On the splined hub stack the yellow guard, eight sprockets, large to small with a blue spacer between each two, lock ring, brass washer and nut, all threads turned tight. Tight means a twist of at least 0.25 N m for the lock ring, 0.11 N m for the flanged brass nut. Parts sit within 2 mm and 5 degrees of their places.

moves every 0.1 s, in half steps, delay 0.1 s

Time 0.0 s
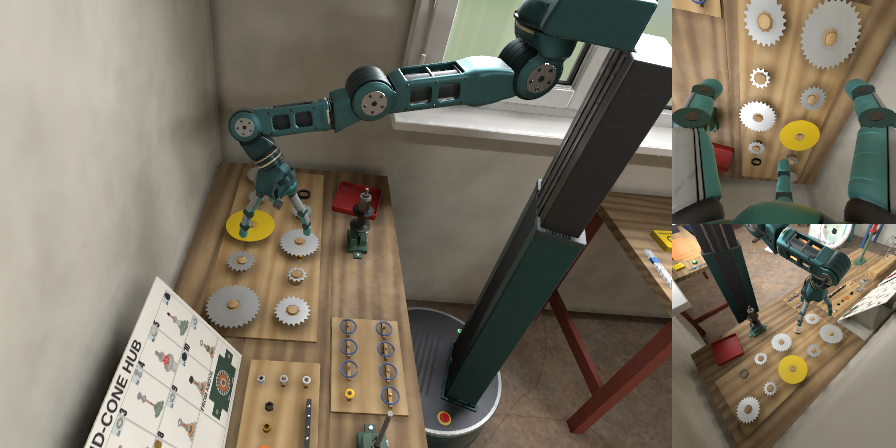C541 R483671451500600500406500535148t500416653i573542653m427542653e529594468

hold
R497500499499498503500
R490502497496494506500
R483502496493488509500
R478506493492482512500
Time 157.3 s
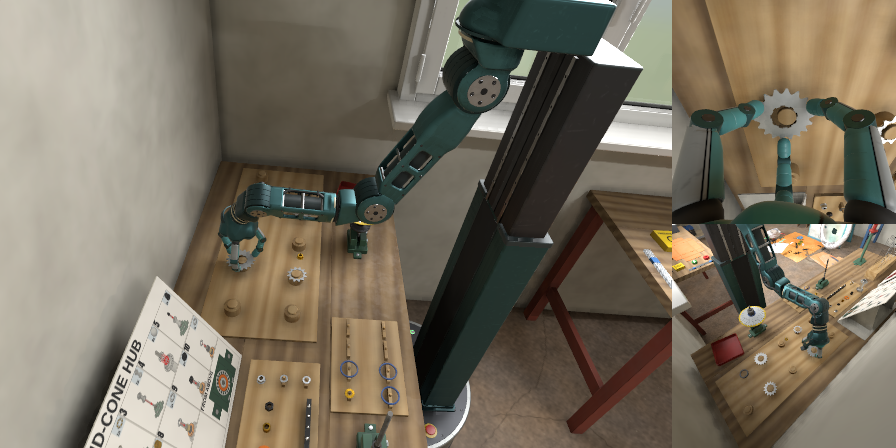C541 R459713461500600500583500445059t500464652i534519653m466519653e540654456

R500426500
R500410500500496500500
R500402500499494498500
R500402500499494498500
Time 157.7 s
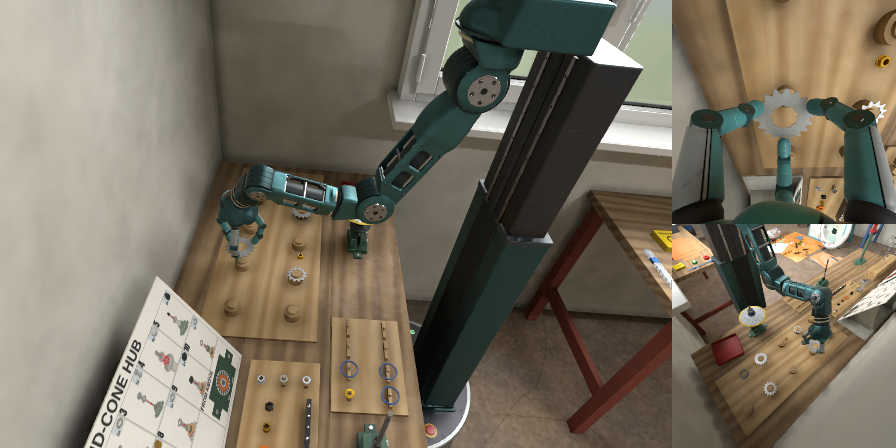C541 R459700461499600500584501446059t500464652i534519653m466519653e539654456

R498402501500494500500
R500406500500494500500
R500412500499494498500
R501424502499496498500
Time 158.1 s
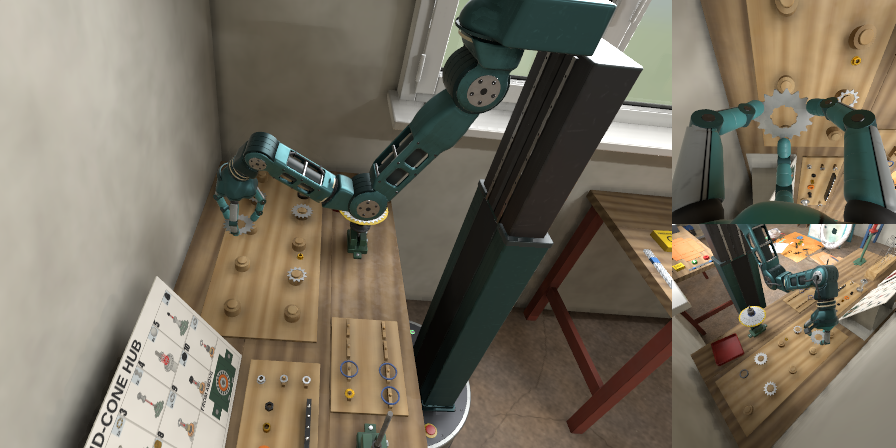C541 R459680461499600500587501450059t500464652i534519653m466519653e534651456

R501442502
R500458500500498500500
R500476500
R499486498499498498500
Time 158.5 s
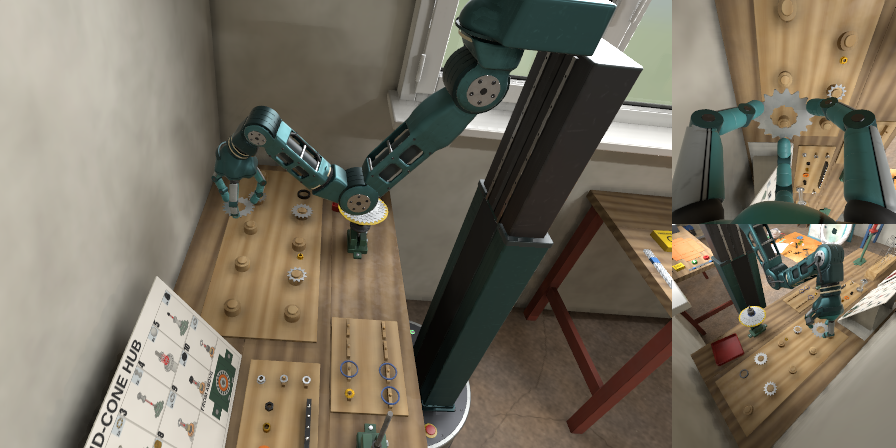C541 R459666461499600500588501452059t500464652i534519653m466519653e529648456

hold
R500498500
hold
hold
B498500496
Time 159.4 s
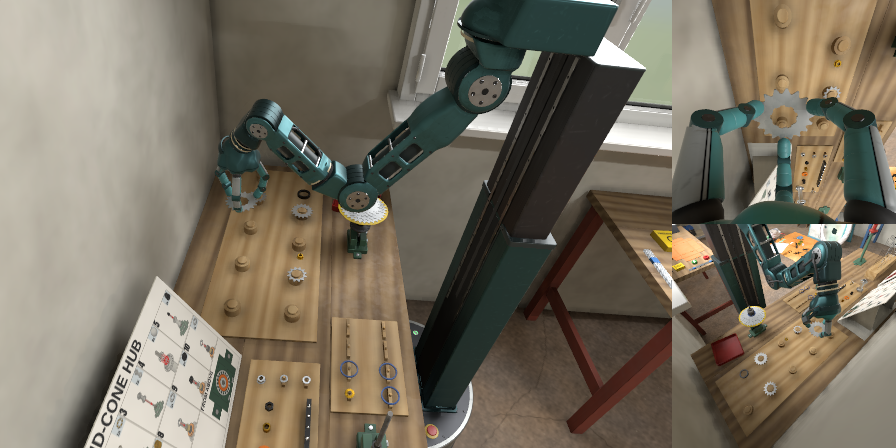C541 R464666468501600500585499448059t500464652i534519653m466519653e534647461

R506496504 B459503431
R505496502 B455503427
B454503426
B455503427
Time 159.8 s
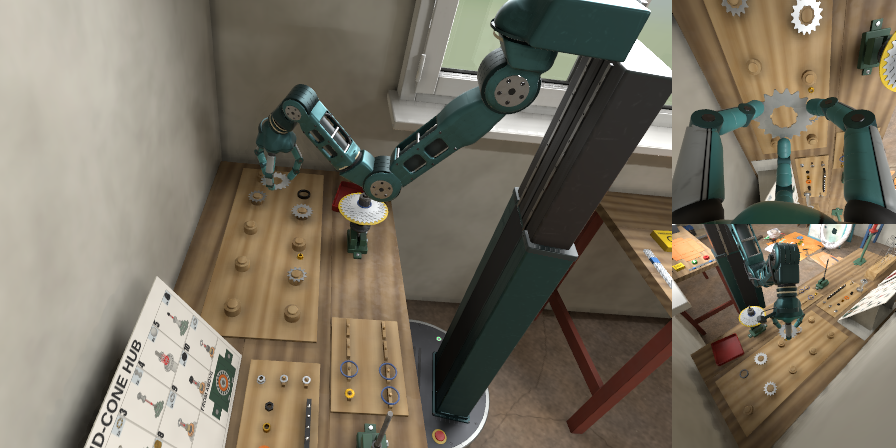C541 R483665491500600499575500434059t500464652i534519653m466519653e548647470

B459503432
B465502442
B472501455
R495502498 B481501470
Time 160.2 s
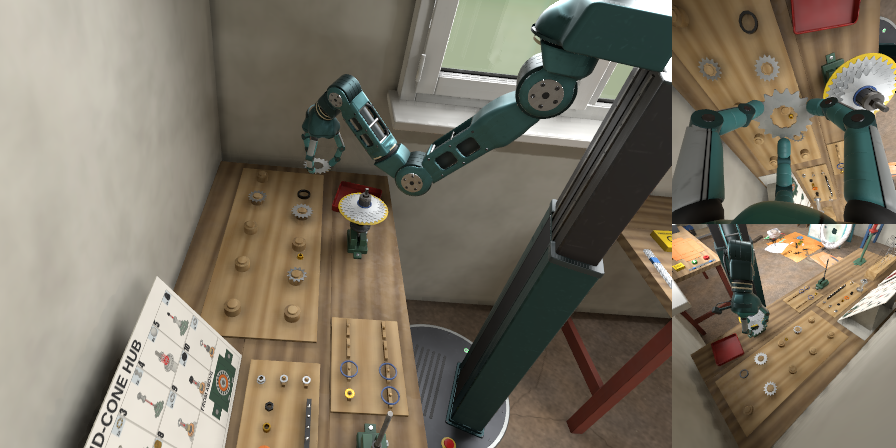C541 R511665513500600499560500420059t500464652i534519653m466519653e572647479

B490500485
R493502498
hold
R496502500
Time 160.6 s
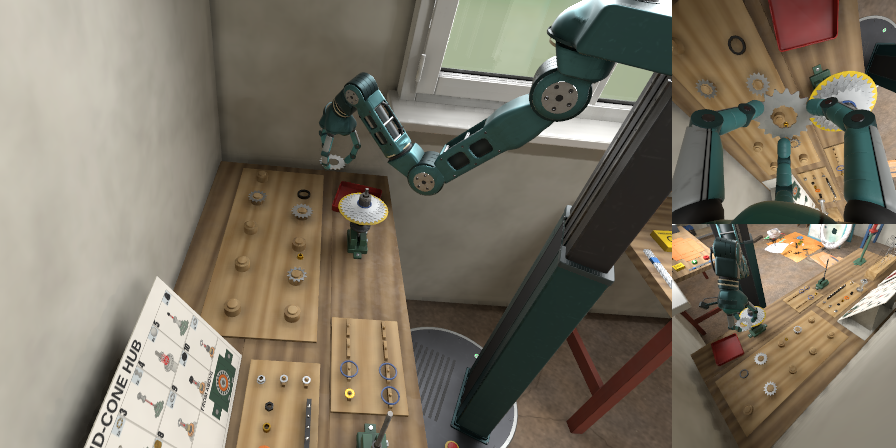C541 R517665515500600499556500417059t500464652i534519653m466519653e575647479

hold
hold
hold
hold
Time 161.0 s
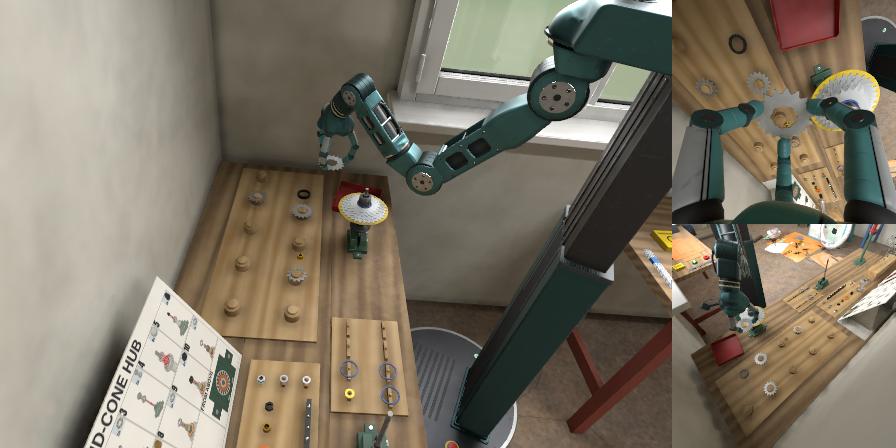C541 R516665515500600500556500417059t500464652i534519653m466519653e575647479

hold
R507500495
R516500487
R529498476
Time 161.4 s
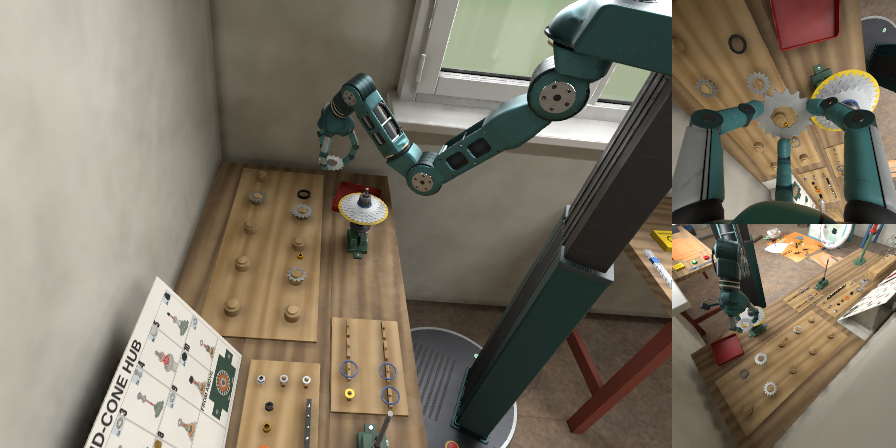C541 R517665515500600499556500417059t500464652i534519653m466519653e575647479

R542498464
R557498452
R568500444
R575500439499494498500
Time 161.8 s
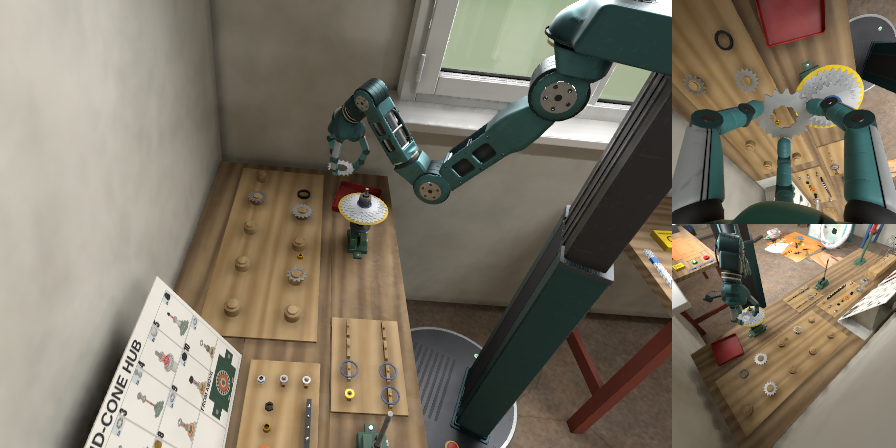C541 R525665508500600500556500417059t500464652i534519653m466519653e581652475

R574504441499492498500
R557520454
R538536470499502498500
R518544486499506498500
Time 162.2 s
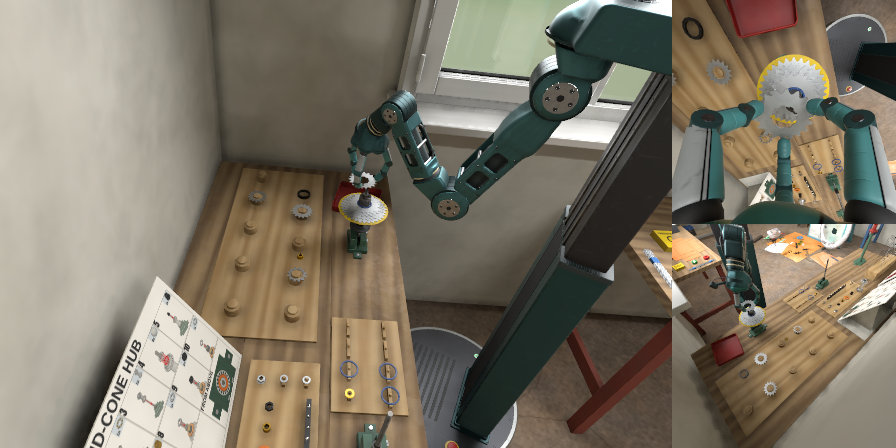C541 R540668496500600500559500419059t500464652i534519653m466519653e595659467

R505538496
R498526501
R498514501500502500500
hold
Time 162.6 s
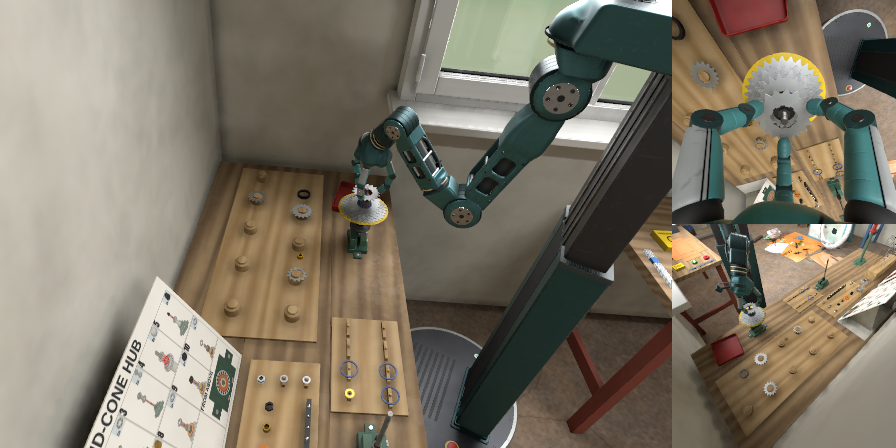C541 R541675495500600500557500418059t500464652i534519653m466519653e599660465

hold
hold
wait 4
R503502501494500502500
R504506505485498506500
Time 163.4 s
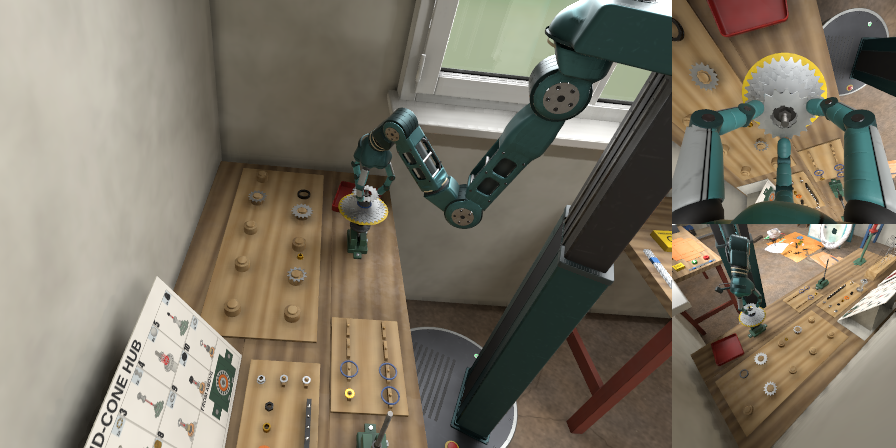C541 R541675495500600499556499417059t500464652i534519653m466519653e599660465

R505508509478498509500
R504508509479500508500
R501508504
R500508500
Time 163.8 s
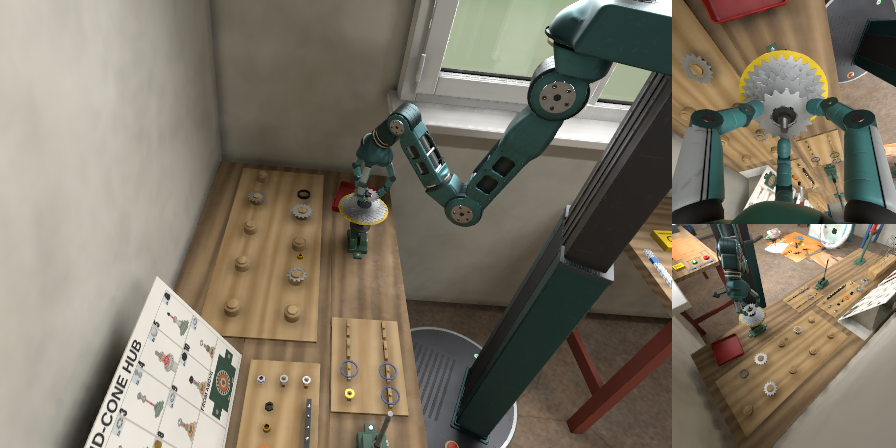C541 R542677496495599486557491418059t500464652i534519653m466519653e601660468

R499504496
R499502496502500499500
R498500494504500499500
R499500496507500495500
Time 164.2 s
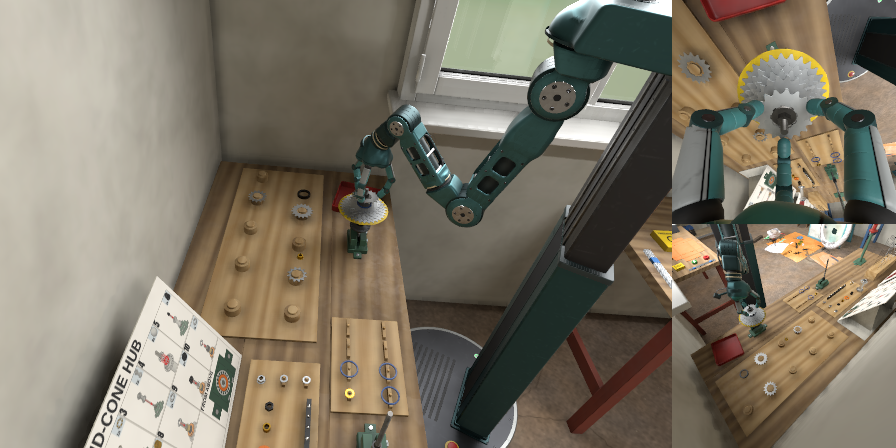C541 R542677496495599487557492418059t500464652i534519653m466519653e601660467

R498500494510500494500
R498500494513500495500
R498500494515498494500
R499502496510498494500
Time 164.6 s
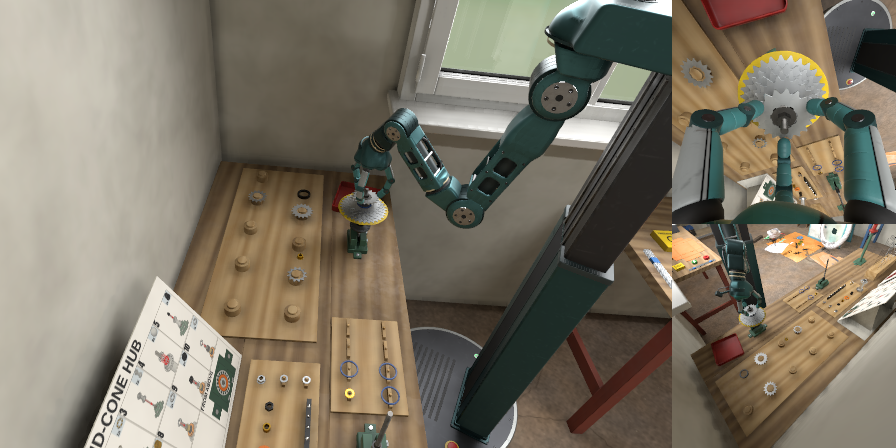C541 R542678495500600496557497418059t500464652i534519653m466519653e601660465

R499506498505500496500
R500510500
R500512500
R500512500
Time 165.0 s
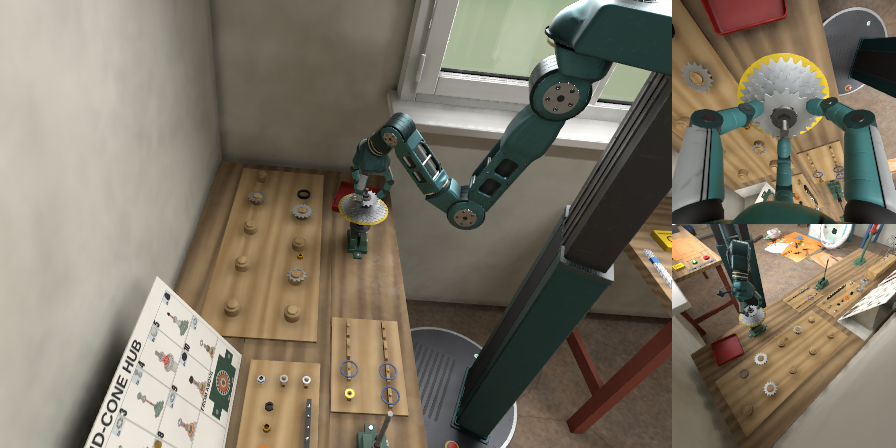C541 R542679495502600498557498418059t500464652i534519653m466519653e601660465

R500512500
R500512500
R500512500
R500512500
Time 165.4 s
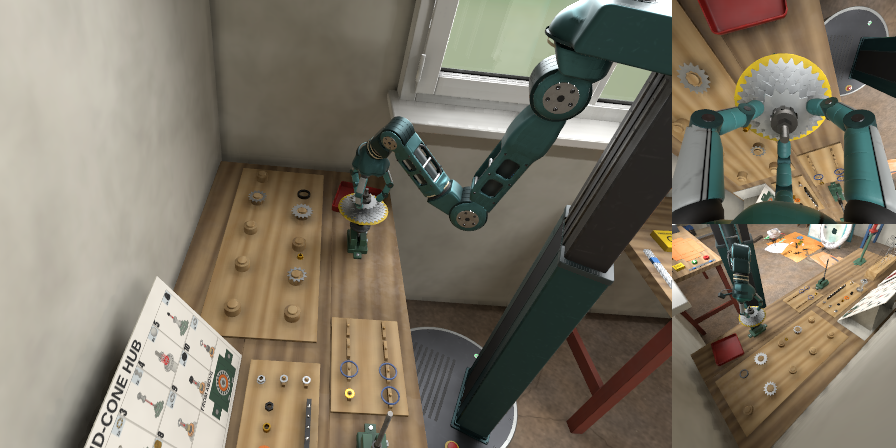C541 R542682495502600498557498418059t500464652i534519653m466519653e603661464

R500512500
hold
hold
Ri481489494m519489494
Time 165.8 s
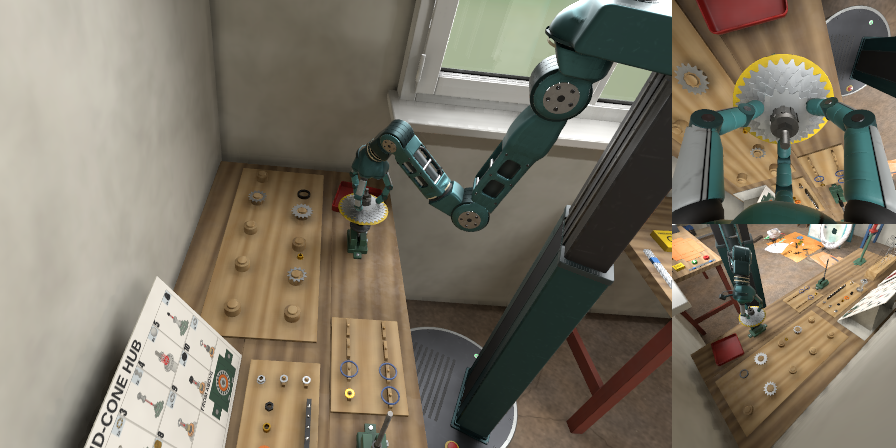C541 R542683495501600498557498418059t500464652i534519653m466519653e603661464

Rt500505500i488493497m512493497
Rt500486504i506504503m494504503
Rt500467504i528516503m472516503
Rt500456500i536521500m464521500
R500504500t500465496
Ri518510495m482510495
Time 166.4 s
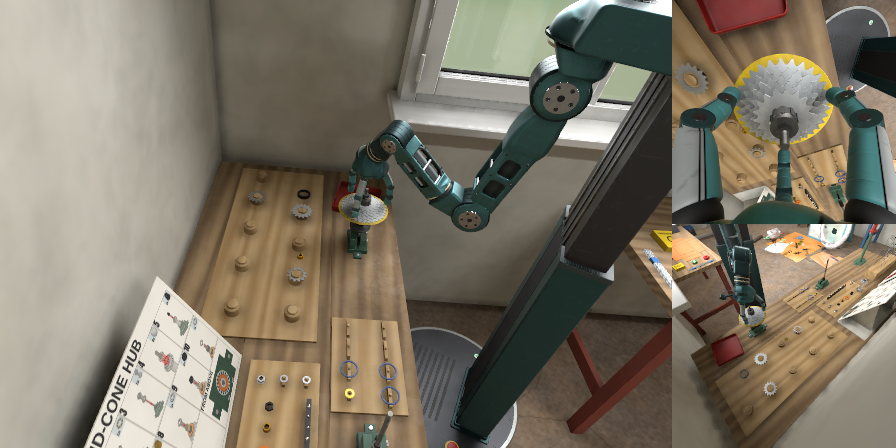C541 R542683495501600498557498418125t500428656i561535656m439535656e603661464

Rt500492498m492505497
Rt500499500
Rt500499501
Rt500499500
hold
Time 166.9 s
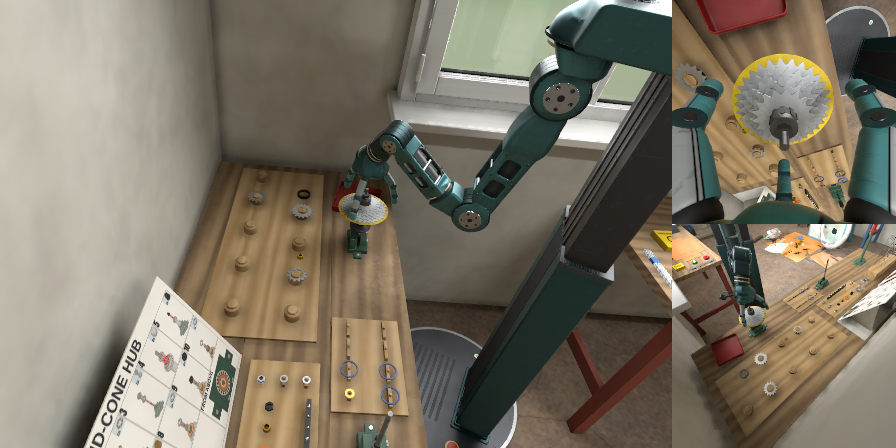C541 R542684495501600498557498418148t500416653i572542652m428542652e604661464

R500496500t500503499i497498500m503498500
R500484500503500501500t500509499i492495500m508495500
R500468500503500503500t500512500i489494500m511494500
R500446500503498503500t500511500i490494500m510494500
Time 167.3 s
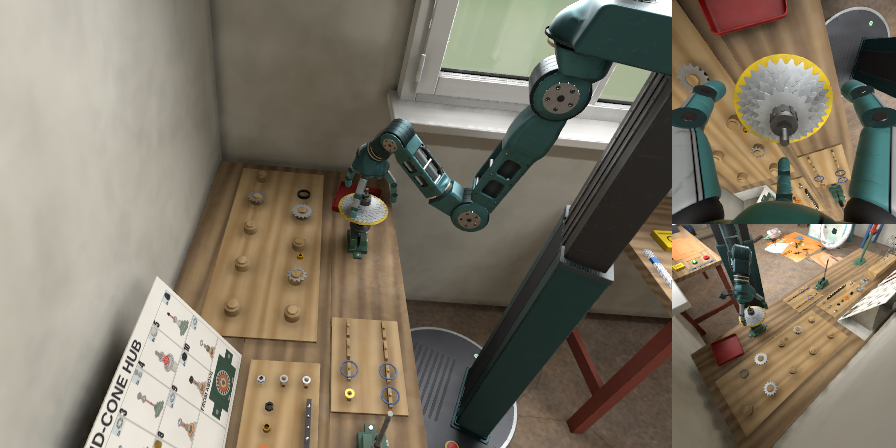C541 R542680495501600500557499418134t500424652i565537653m435537653e603661464

R499430498501494502500t500508500i490494500m510494500
R498432490500482500500t500506500i490494500m510494500
R498444477499472498500t500505500i490494500m510494500
R496466450499464498500t500506500i490494500m510494500
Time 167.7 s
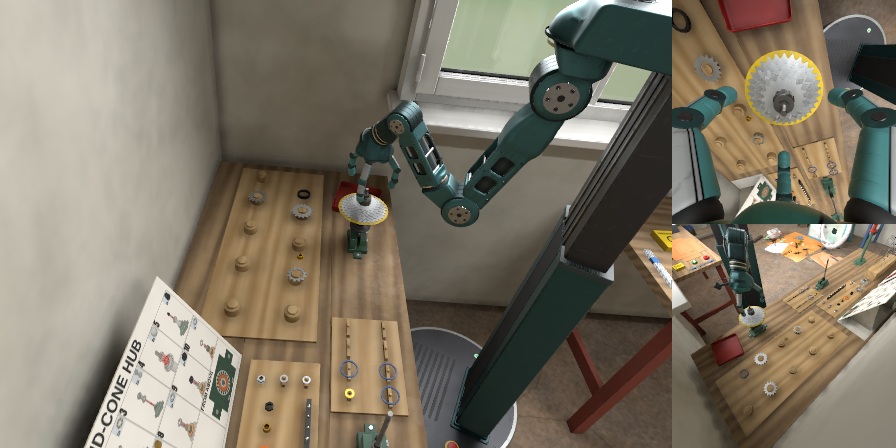C541 R541667493500600500566500425109t500433653i553531652m447530652e595659466

R494486423500462500500t500507500i489494500m511494500
R493502404500464500500t500509500i489494500m511494500
R492510396500470500500t500509500i490494497m510494497
R491524394t500509500i490494492m510494492
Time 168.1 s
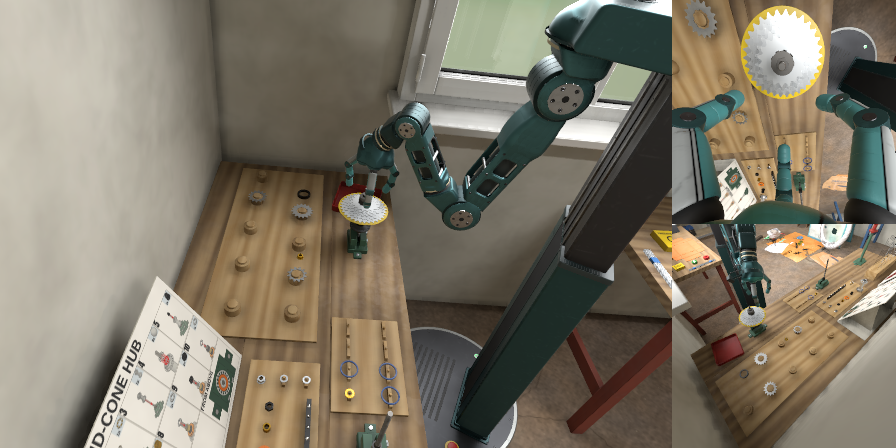C541 R540666475500600501582501443084t500443653i540523652m460523652e597660461

R490536397t500509500i490494488m510494488
R491544398497494499500t500510500i490494487m509495487
R491546398498484501500t500512493i496498493m504498493
R493548398498474501500t500512489i497498496m503498496
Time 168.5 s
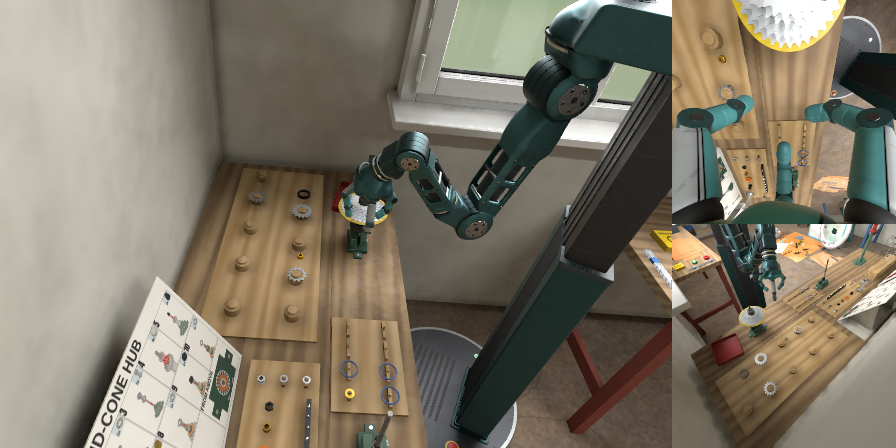C541 R538675454500600501586500449057t500456651i528516638m472516638e602661455

R493548398498472501500t500511486
R491546398498472501500t500508495i497498498m503498498
R491548398498472501500t500504503i494496497m506496497
R491548398498474501500t500498502i500500499m500500499
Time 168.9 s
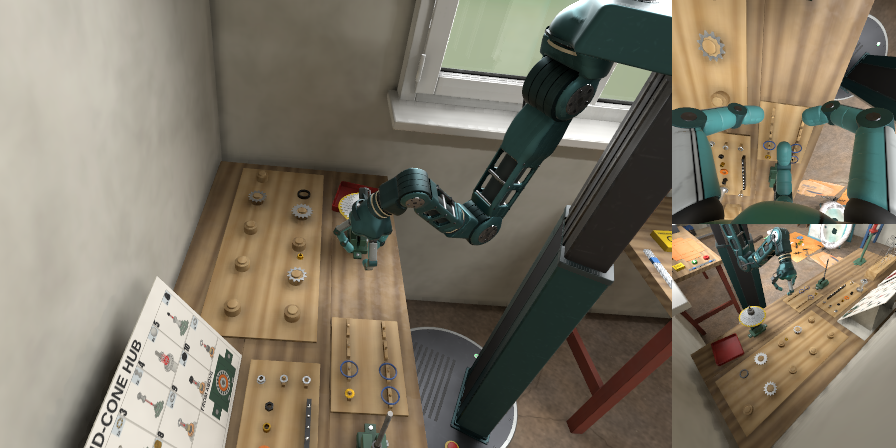C541 R537684432500600501595500468044t500467642i525515636m475515636e604661451

R490548397498476501500t500501495
R490546397498476501500t500501494i503502501m497502501
R490546397497478499500t500502495
R491546398497480499500
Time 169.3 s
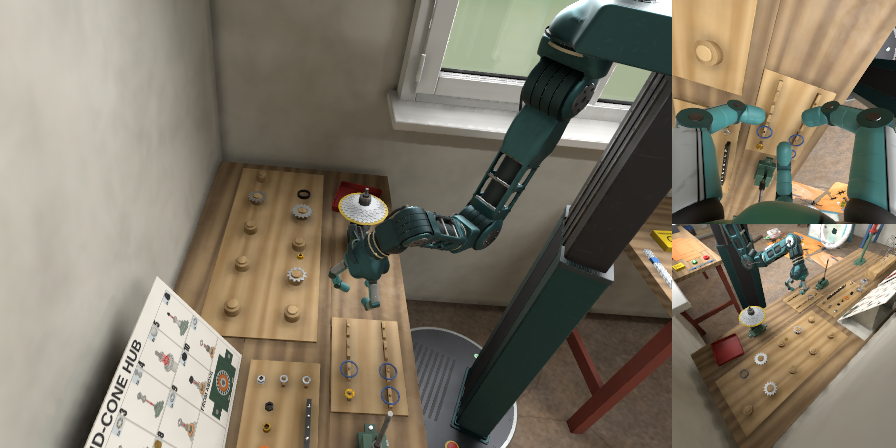C541 R535694411500600501599500484046t500468637i527515636m473515636e602660445

R489546399498482501500
R491542409496484501500
R491536420496486501500
R494526440498490501500
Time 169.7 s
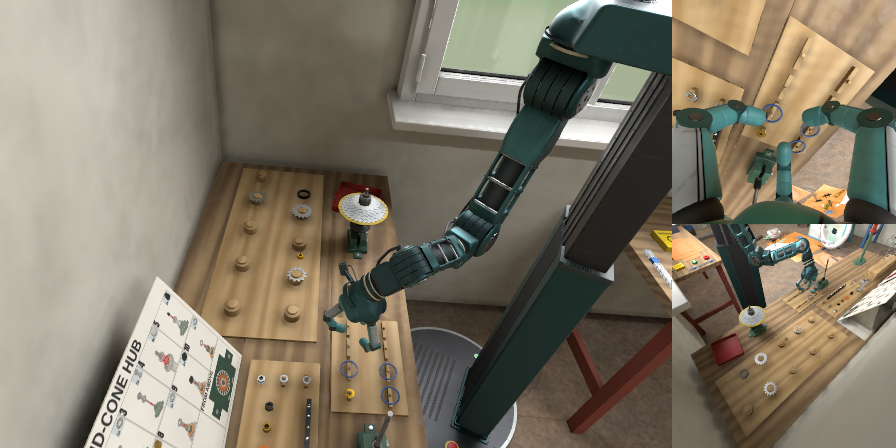C541 R533703392500600501600500496046t500468636i527515636m473516636e597657437

R494518457498494501500
R496512474
R497506486
hold
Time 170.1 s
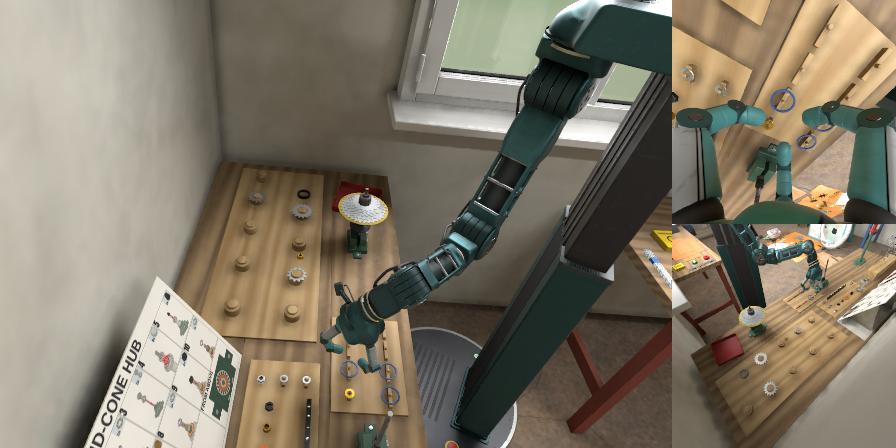C541 R533706385500600500600500499046t500468636i527515636m473516636e595655433

R500500500
hold
hold
R500500500
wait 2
R500514500500498500500
R498532501
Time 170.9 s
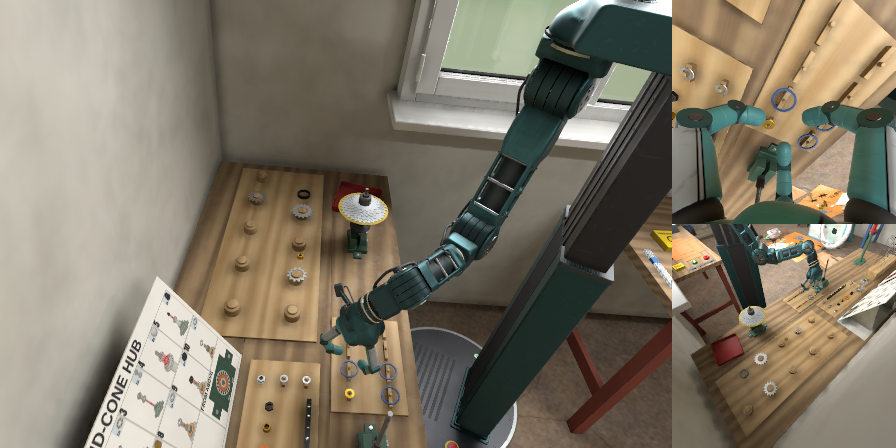C541 R533706385500600500600500499046t500468636i527515636m473516636e595655433

R499556503
R499568503500498500500
R499562503
R498546501
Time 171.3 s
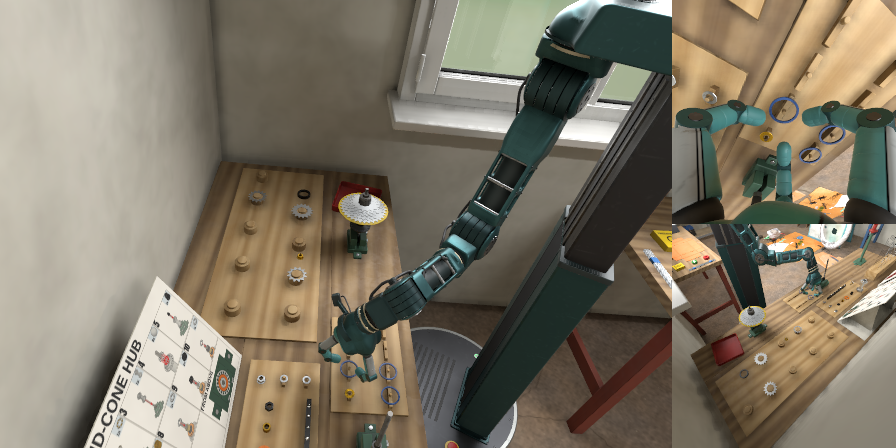C541 R532718386500600500600500500046t500468636i527515636m473516636e595655433

R500526500
R500512500
R500504500
hold
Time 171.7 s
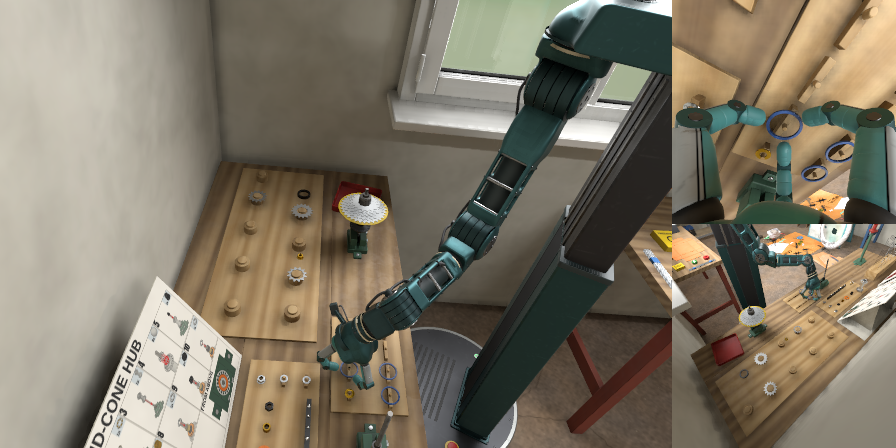C541 R532723386500600500600500500046t500468636i527515636m473516636e595655433

hold
Rt500504500i496497500m504497500
Rt500510500i491495500m509495500
Rt500510500i490494500m510494500
Rt500505500i495497500m505497500
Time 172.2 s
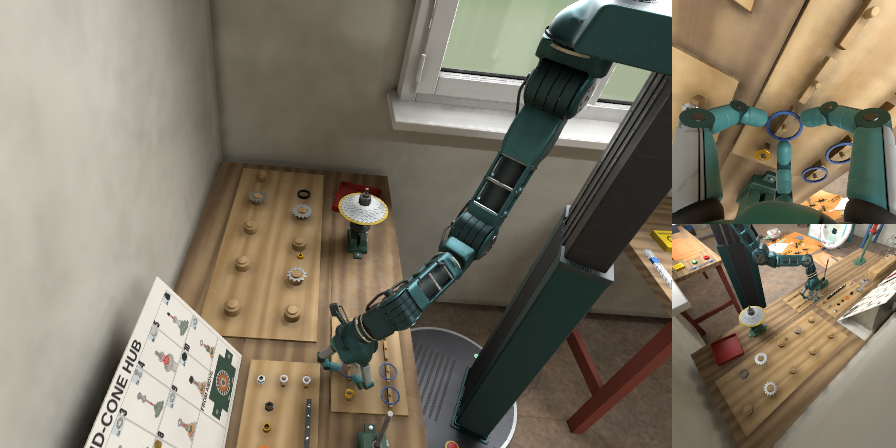C541 R532723386500600500600500501037t500473637i523513637m477513637e595655433

Rt500501498i496498497m504498497
Rt500501497i496497496m504498496
hold
hold
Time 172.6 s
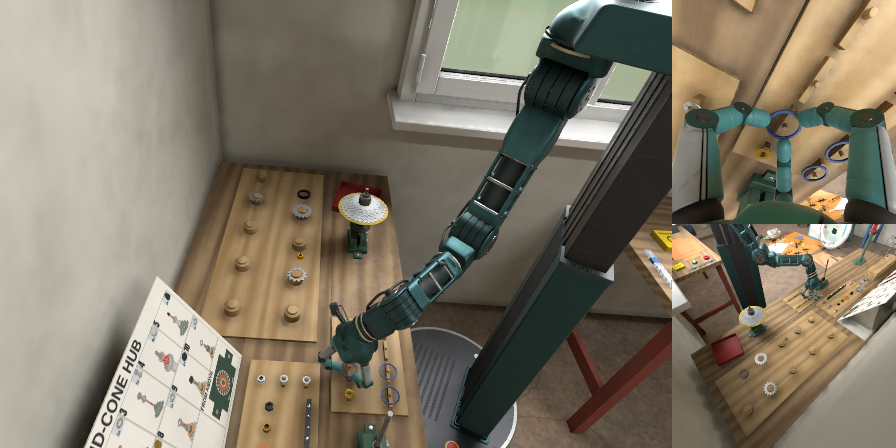C541 R532723386500600500600500501036t500474636i523513637m477513637e595655433

hold
R501492502
R501478502
R499458503
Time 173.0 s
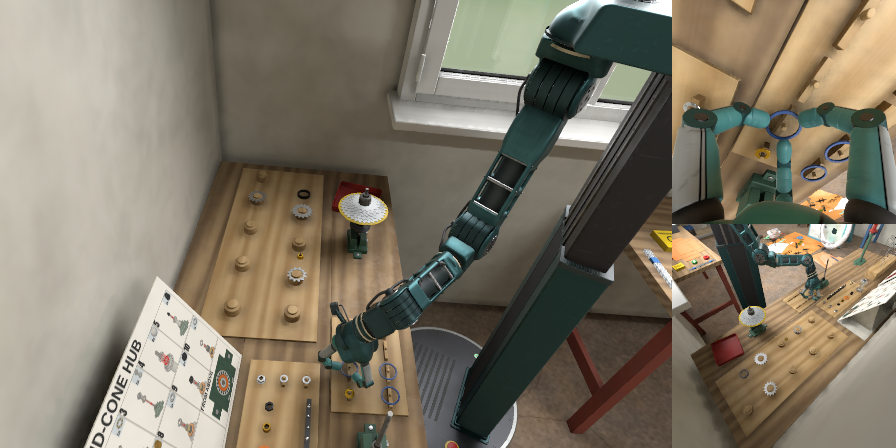C541 R532721386500600500600500501036t500474636i523513636m477513636e595655433

R502442510500502500500t500502499i495497497m505497497
R505432535500506500500
R507430562500510500500t500503498i493496496m507496496
R507440585500514500500
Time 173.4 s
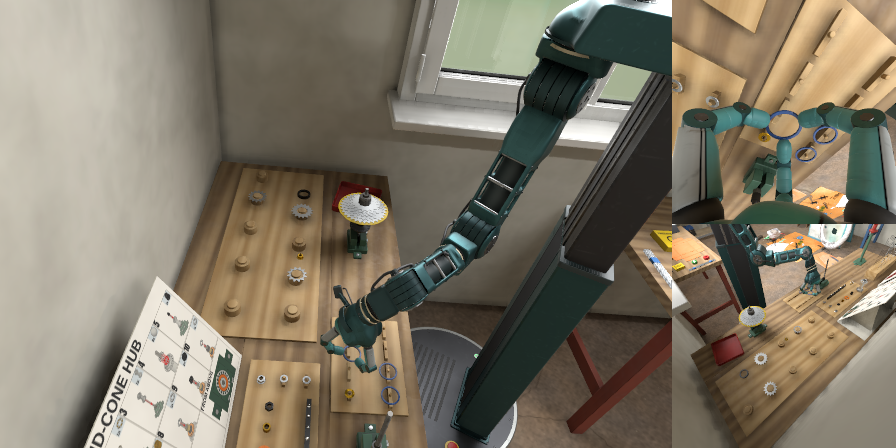C541 R533710390499600500600501498036t500474636i523513636m477513636e597656436

R507450596502516499500t500504498i492495495m508496495
R507456600502518499500
R507458600502518499500t500505498i490495494m510495495
R509458602502520499500
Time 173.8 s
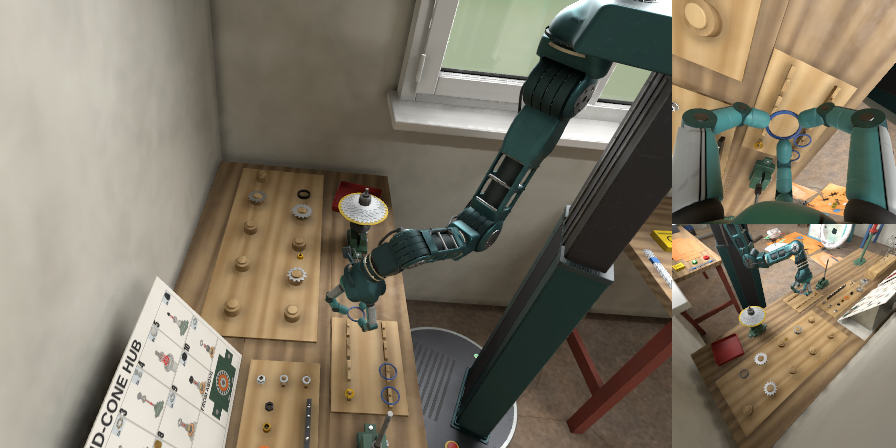C541 R534699410499600499599501486036t500474635i523513636m477513636e602660445

R509458602502522499500
R508458600502524499500t500506498i489494494m510494494
R507460600502526499500
R507458600502526499500
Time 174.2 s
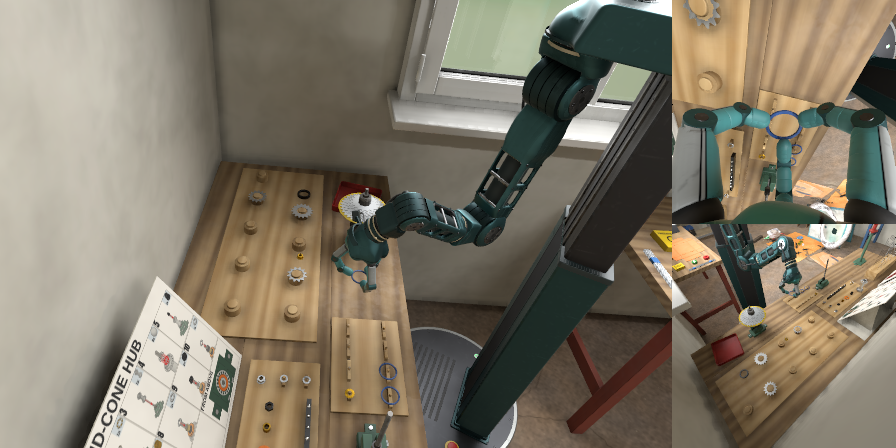C541 R536689433499600500595501468036t500474636i523513636m477513636e607662453

R507458602502528499500
R507458602502530499500
R507458600502530499500
R507456600502530499500
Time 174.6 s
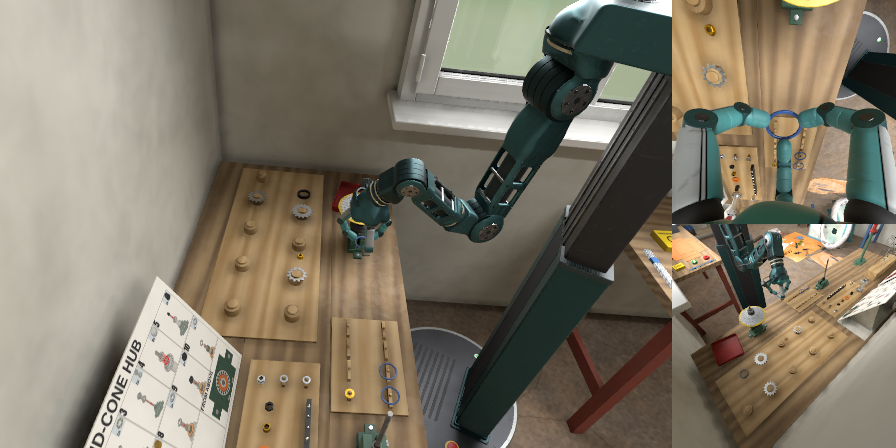C541 R538681454499600500586500450036t500474636i523513636m477513636e606662456

R507456600500532500500
R507458600500532500500
R507462602502530499500
R508470604502532499500
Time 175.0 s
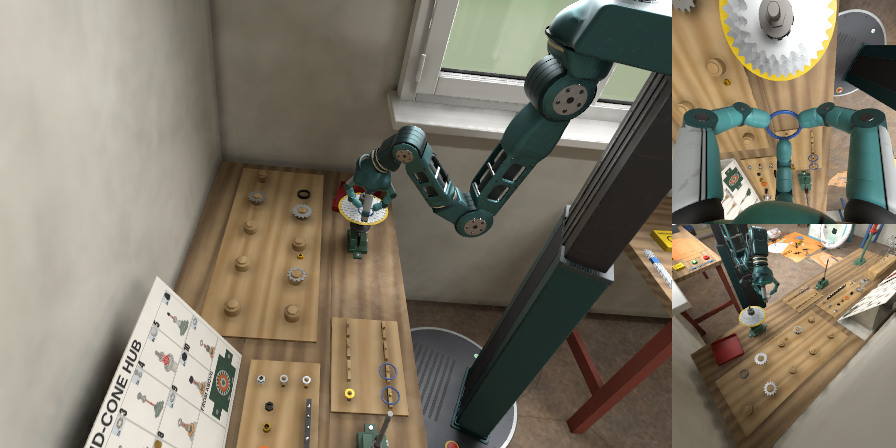C541 R540672475499600499573500432036t500474636i523513636m477513636e600660460

R508482604502532499500
R507508590502526499500
R504532567502518499500
R502542538502510499500
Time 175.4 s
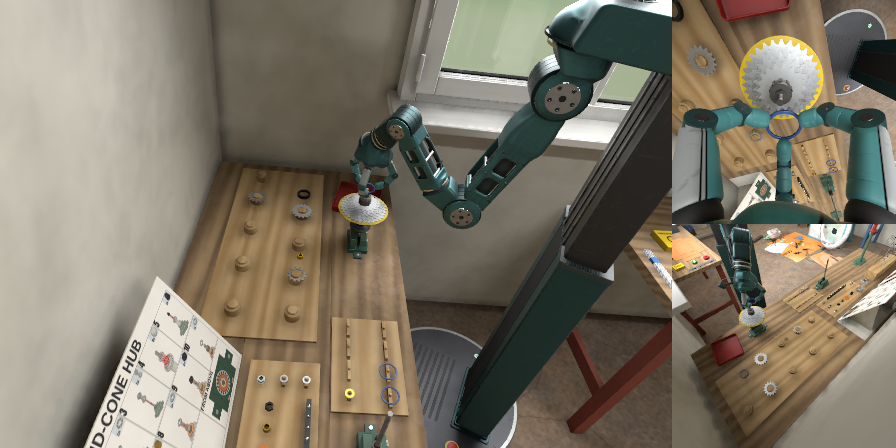C541 R541673493500600499559500420036t500474636i523513636m477513636e598660465

R500540517
R500528504502502499500
R500514500
R500506500
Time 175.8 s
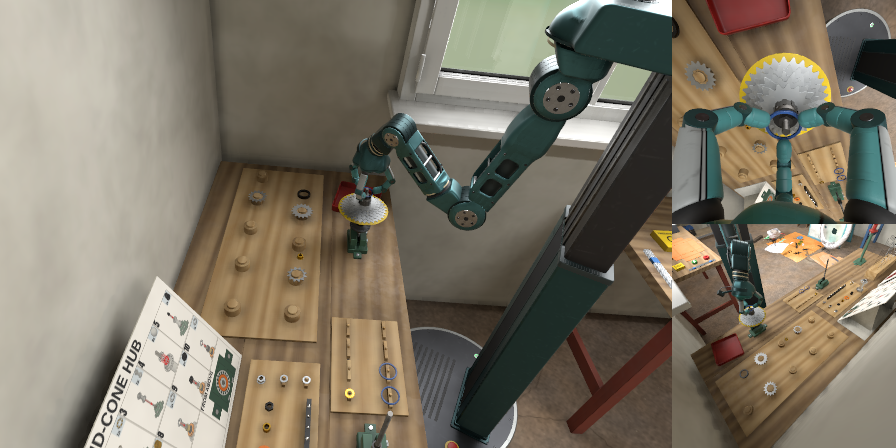C541 R541679495500600500558500418036t500474636i523513636m477513636e601661464

hold
hold
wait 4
R500502500494500502500
R503506501485500506500
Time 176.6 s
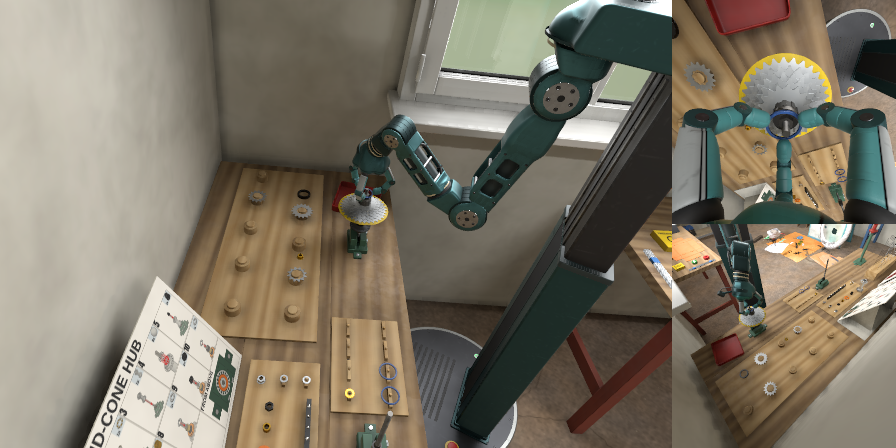C541 R541679495500600500558500418036t500474636i523513636m477513636e602661464

R505508502479502506500
R505510502482502505500
R503512501489500504500
R500512500i489495493m511495493
